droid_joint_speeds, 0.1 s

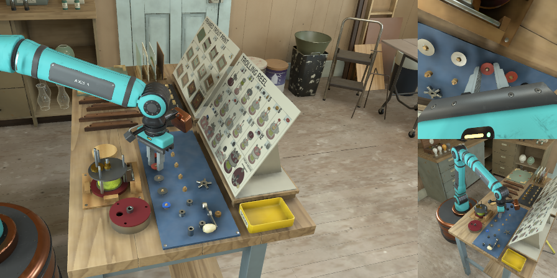R joints 38 8 99 0 73 -53, 584 -411 20, 0 0 -100, -25 97 0, 28. Camera 113 -1252 742, 53 65 -54, 80 -60 6

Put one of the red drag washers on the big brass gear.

[0.01, -0.04, -0.11, 0.00, 0.15, -0.01, 1.00]
